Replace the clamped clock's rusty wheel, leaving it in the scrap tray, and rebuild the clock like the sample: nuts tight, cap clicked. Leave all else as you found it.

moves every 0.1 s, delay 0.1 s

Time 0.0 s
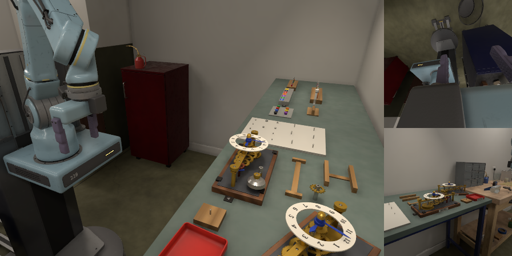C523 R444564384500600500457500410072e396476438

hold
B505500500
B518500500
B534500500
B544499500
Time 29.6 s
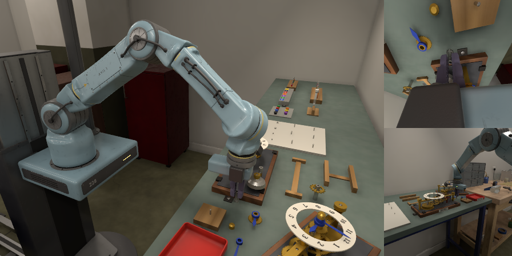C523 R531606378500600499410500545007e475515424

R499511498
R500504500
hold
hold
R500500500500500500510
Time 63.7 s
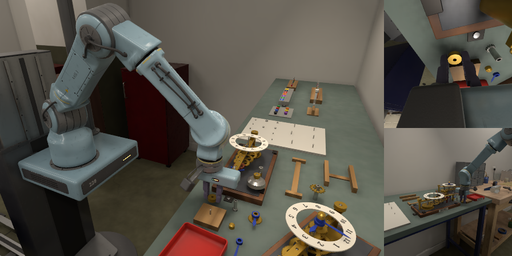C523 R513613387500600500589500455023e454506400

R500504500
hold
hold
R500500500500500500500
hold
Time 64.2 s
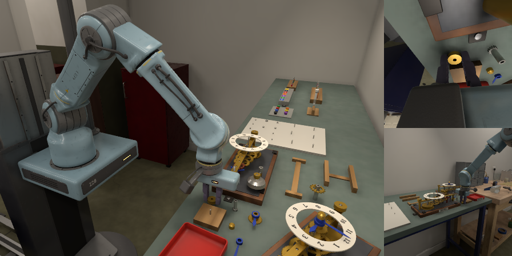C523 R513614387500600500589500455023e455507400

hold
hold
R500500500500500500511
hold
hold
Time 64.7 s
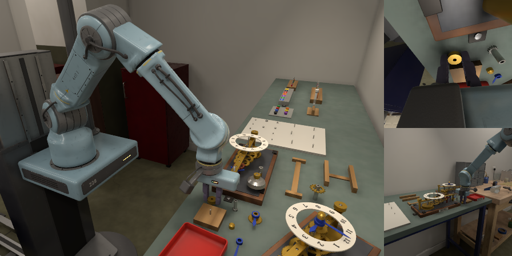C523 R513614387500600500589500455025e454507400

hold
R500499500
R499495501
R498488502500501500500
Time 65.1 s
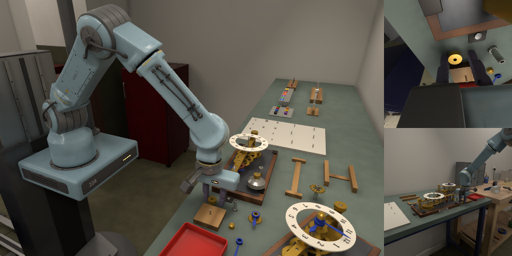C523 R513613387500600500589500455034e454507400

R500481504500505500500
R505477507500513500500
R511478513500526500500
R514480519500536500500
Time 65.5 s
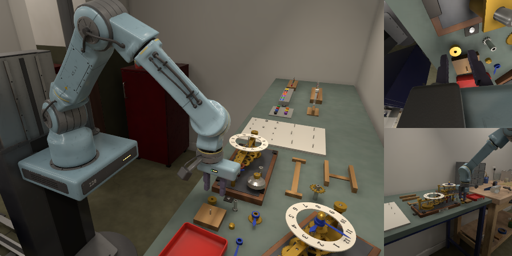C523 R514605389500600500582500443034e452503403

R517481522500541500500
R518480523500544500500
R518481523500545500500
R518483523500545500500
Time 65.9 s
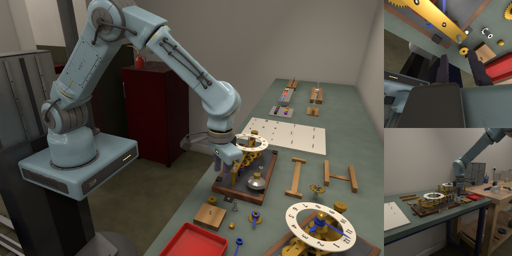C523 R521597399500600500533500406034e456500415

R518486524500545499500
R518489524500545499500
R518491524500545500500
R518492523500545500500
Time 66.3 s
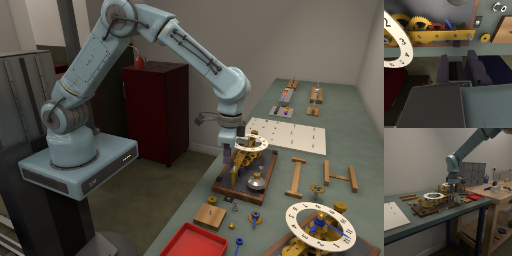C523 R529591409500600500466500406034e460499426

R518492523500545500500
R517492523500544500500
R518492524500545499500
R518493523500545499500
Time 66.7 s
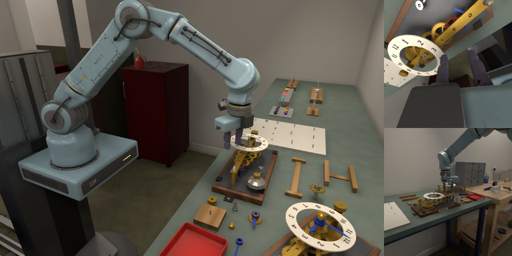C523 R537587419500600500415499448034e465501438

R517493523500545499500
R518495523500545500500
R518497524501544500500
R518500523501545499500
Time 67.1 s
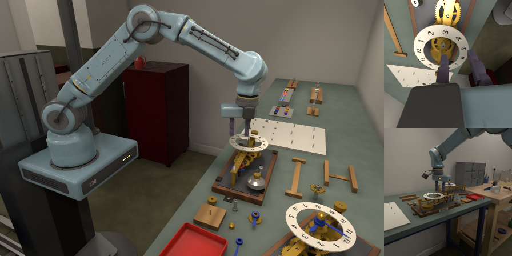C523 R545585429500600499401500513034e470505448

R518502523500545499500
R518505524500545499500
R518507524500545499500
R517507522500543499500
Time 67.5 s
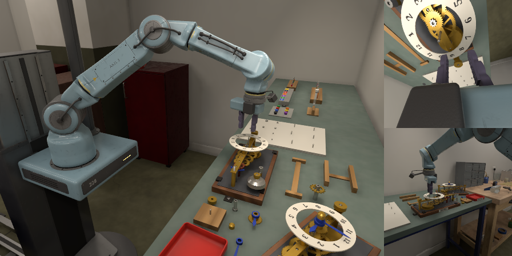C523 R552586440500600500431500572034e476512458

R515507520500540499500
R512507517500533500500
R508508511500521500500
R505508505500510499500
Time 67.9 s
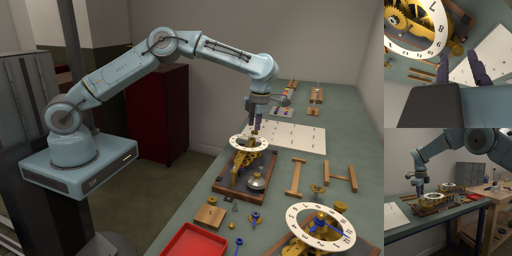C523 R558589448499600499478500598034e480521466

R501504501500503499500
hold
R500500500
R501500500500500500500
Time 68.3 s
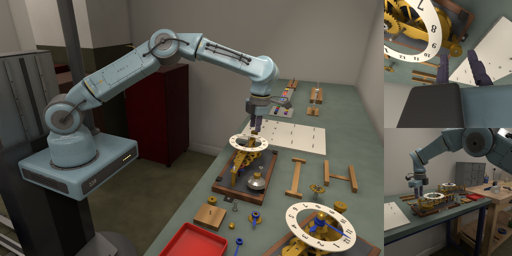C523 R559591449500600499484501599034e481523467

hold
hold
hold
R499507500
R499512501
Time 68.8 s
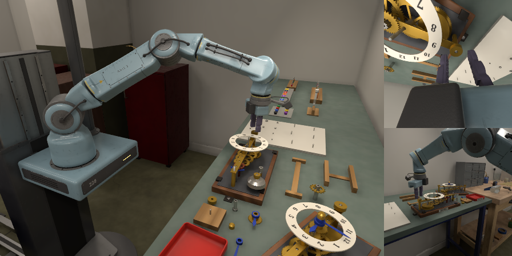C523 R559591448500600499484501599034e481523467

R499511502
R499508503
hold
hold
